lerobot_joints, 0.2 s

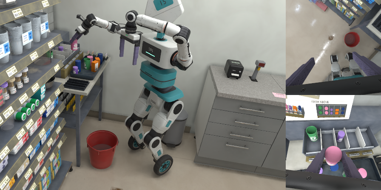R joints 106 79 -83 103 -121 104 -107, 465 -579 282, 31 -53 -79, -86 -51 0, 52. L joints 143 20 -114 80 -42 98 -128, 428 107 381, 0 0 -100, 0 -100 0, 128. Torso joints 327. Base. Camera 1307 1252 952, -59 -64 -49, -78 62 12
{"right_j1.pos": 105.9, "right_j2.pos": 79.1, "right_j3.pos": -83.1, "right_j4.pos": 102.7, "right_j5.pos": -121.1, "right_j6.pos": 103.6, "right_j7.pos": -107.4, "right_grip.pos": 41, "left_j1.pos": 142.5, "left_j2.pos": 20.5, "left_j3.pos": -113.5, "left_j4.pos": 79.8, "left_j5.pos": -42.4, "left_j6.pos": 98.1, "left_j7.pos": -127.6, "left_grip.pos": 100, "t1.pos": 327.0, "forward.pos": 0.0, "left.pos": 0.0, "turn_left.pos": 0.0}

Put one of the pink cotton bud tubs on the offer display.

{"right_j1.pos": 105.4, "right_j2.pos": 79.7, "right_j3.pos": -82.2, "right_j4.pos": 94.7, "right_j5.pos": -120.1, "right_j6.pos": 94.0, "right_j7.pos": -121.6, "right_grip.pos": 38, "left_j1.pos": 142.5, "left_j2.pos": 20.5, "left_j3.pos": -113.5, "left_j4.pos": 79.8, "left_j5.pos": -42.4, "left_j6.pos": 98.2, "left_j7.pos": -127.6, "left_grip.pos": 100, "t1.pos": 327.0, "forward.pos": 0.0, "left.pos": 0.0, "turn_left.pos": 0.0}
